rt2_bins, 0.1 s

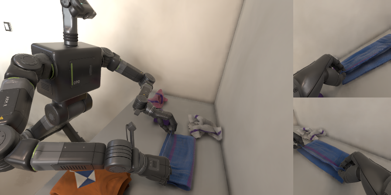R 599 -142 835, -8 50 -86, 92 37 13, 0, tips 17 45 122, 20 58 125, 4 55 124, -12 52 122, -27 53 109. L 558 118 827, 55 -6 -83, -83 -13 -54, 0, tips 16 -44 122, 20 -58 125, 4 -54 124, -13 -51 122, -28 -53 109. Base. Camera 715 -563 1304, -38 83 -40, 89 45 9

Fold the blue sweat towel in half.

0 127 128 128 128 128 128 255 128 128 128 128 128 128 128 128 128 128 128 128 128 128 128 128 128 128 128 128 128 255 128 128 128 128 128 128 128 128 128 128 128 128 128 128 128 128 128 128
